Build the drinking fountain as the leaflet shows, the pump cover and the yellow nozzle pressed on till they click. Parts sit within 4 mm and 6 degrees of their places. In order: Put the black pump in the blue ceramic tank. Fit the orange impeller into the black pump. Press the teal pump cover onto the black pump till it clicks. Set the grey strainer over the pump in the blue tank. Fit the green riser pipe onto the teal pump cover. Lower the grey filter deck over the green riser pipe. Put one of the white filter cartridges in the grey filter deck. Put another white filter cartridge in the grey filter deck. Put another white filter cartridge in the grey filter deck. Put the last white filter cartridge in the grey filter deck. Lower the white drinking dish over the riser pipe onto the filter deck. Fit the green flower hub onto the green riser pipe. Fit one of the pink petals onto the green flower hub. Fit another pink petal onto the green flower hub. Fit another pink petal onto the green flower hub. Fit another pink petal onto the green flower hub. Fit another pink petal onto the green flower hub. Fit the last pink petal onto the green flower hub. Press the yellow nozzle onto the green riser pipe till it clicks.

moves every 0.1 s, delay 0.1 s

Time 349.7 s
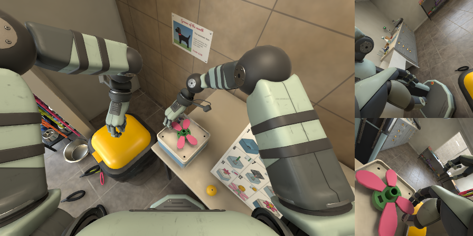C558 R500641332500600498415499448029t512519605i520560606m505559605r491537547e540548304 L452618315500600500529500596034t512484605i520437605m506437605r491466555e441528295 E500557

Ri500501500m500503500r500499504
Rt501499500
R500493498t501500500r500499504
R501481498r500499504
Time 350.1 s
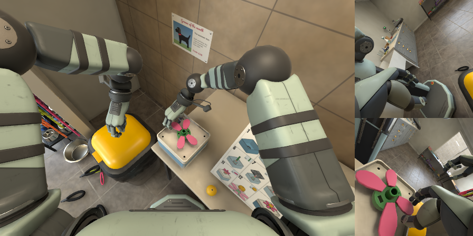C558 R500641332500600498415499448034t512516605i520562605m505562605r491536550e540547304 L452618315500600500529500596034t512484605i520437605m506437605r491466555e441528295 E500557

R501468499r501499504
R501456499501501500500r501499504
R507452499501504499500
R515454498501509499500
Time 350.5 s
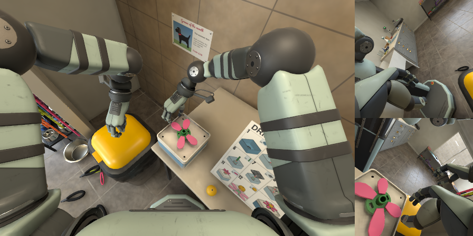C558 R500625332500600499414500449034t512516605i520562605m505562605r492534554e541538300 L452618315500600500529500596034t512484605i520437605m506437605r491466555e441528295 E500557

R521465499500514500500
R525483501500517501500
R528496501500518500500
R528502501500519500500
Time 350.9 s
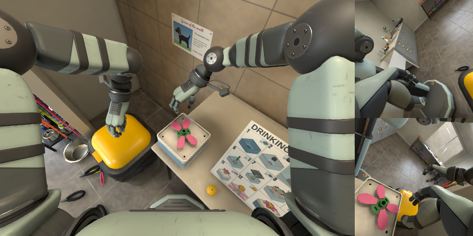C558 R509613333500600500405500470034t512516605i520562605m505562605r492534555e547525293 L452618315500600500529500596034t512484605i520437605m506437605r491466555e440528296 E500557

R528503501500519500500
R528503501500519500500
R527503501500518500500
R528503501500519500500
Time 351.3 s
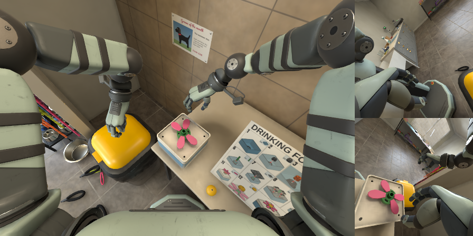C558 R522615333499600500400499499034t512516605i520562605m505562605r492534555e553521289 L452618315500600500529500596034t512484605i520437605m506437605r491466555e441528296 E500557

R528503501500519500500
R527503501500519499500
R527502501500519499500
R527502500500518500500
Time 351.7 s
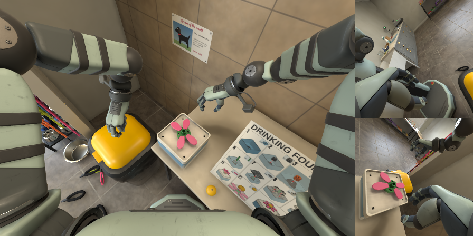C558 R534616334500600500404500528034t512516605i520562605m505562605r492534555e559518286 L451618315500600500529500596034t512484605i520437605m506437605r491466555e440528296 E500557

R527503500500518500500
R528503501500519500500
R528503501500519500500
R527503501500519500500
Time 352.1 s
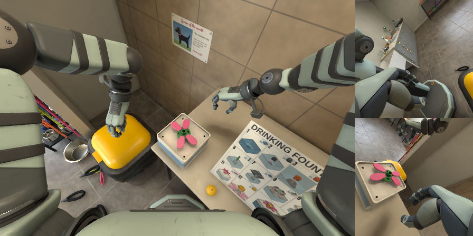C558 R546618334500600500416500554034t512516605i520562605m505562605r492534555e564516283 L451618315500600500529500596034t512484605i520437605m506437605r491466555e440528296 E500557

R527503501500519500500
R526502501500519500500e504500498
R526502501500519499500
R526503501500518499500
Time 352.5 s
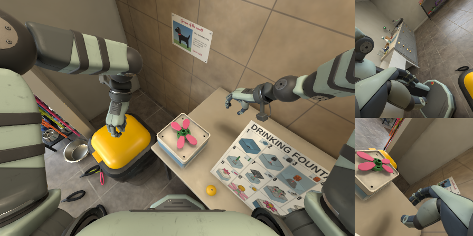C558 R558619335499600500435500576034t512516605i520562605m505562605r492534555e568515281 L451618315500600500529500596034t512484605i520437605m506437605r491466555e440528296 E500557

R527503501500518500500
R528502501500519500500
R527502501500519500500
R527503501500519500500
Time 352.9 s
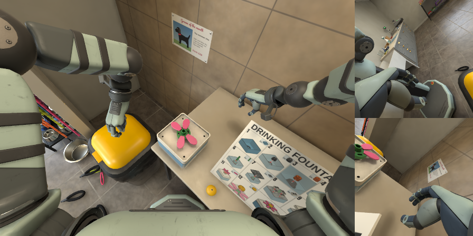C558 R571620336500600500460500591034t512516605i520562605m505562605r492534555e570515279 L451617315500600500529500596034t512484605i520437605m506437605r491466555e440528296 E500557

R527503501500519500500
R527503501500519499500
R526502501500519500500
R526502500500519500500
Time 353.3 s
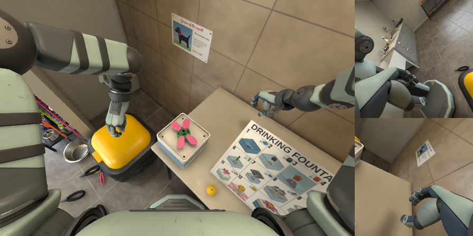C558 R583622337500600500488500599034t512516605i520562605m505562605r492534555e572515279 L451617315500600500529500596034t512484605i520437605m506437605r491466555e440528296 E500557

R526503499500519500500
R525503497500519499500
R519502496500514499500
R508500497501506500500
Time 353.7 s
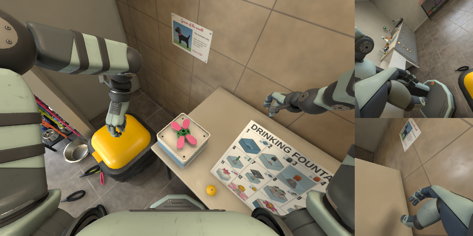C558 R594624336500600500516500599034t512516605i520562605m505562605r492534555e572516280 L451617315500600500529500596034t512484605i520437605m506437605r491466555e440528296 E500557

R501499498501502500500
hold
hold
R509501494500508500500
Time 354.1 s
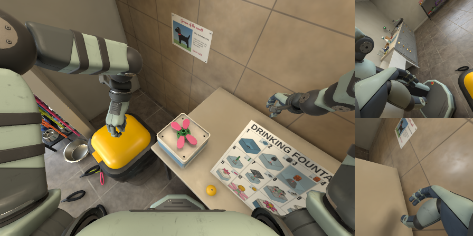C558 R596624336500600500520500598034t512516605i520562605m505562605r492534555e572516280 L451617315500600500529500596034t512484605i520437605m506437605r491466555e440528296 E500557

R518502488499516500500
R521503484499519500500
R520503482500519500500
R519502480500519500500
